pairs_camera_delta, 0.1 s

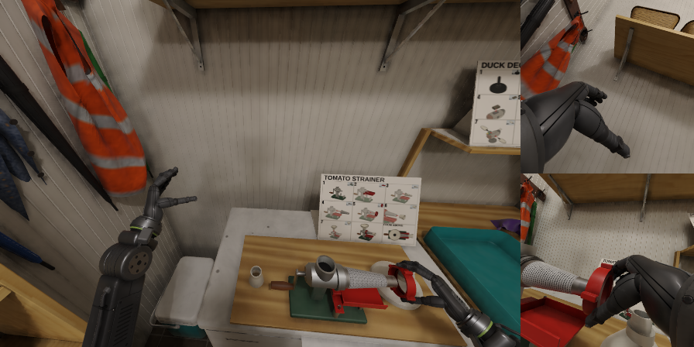R 402 302 488, -64 13 76, 6 -97 22, 73, tips 13 -7 104, 18 80 105, 4 79 106, -10 73 102, -23 75 91. L -211 30 477, 69 -40 61, 61 77 -18, 81, tips 13 10 103, 18 -89 104, 3 -90 105, -11 -90 102, -24 -88 86. Base. Camera 685, 0 -84 -54

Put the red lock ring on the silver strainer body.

R: position x=-11 y=+0 z=+1 rotation rx=+0.0 ry=-0.3 rz=-1.1 grip=-15 thumb thumb_x=+0 thumb_y=+19 thumb_z=+3 index index_x=-1 index_y=-16 index_z=+1 middle middle_x=+1 middle_y=-8 middle_z=+0 ring ring_x=+0 ring_y=+0 ring_z=+0 | L: position x=+0 y=+0 z=+0 thumb thumb_x=+0 thumb_y=+0 thumb_z=+0 | base forward=+0 left=+0 turn_left=+0.0
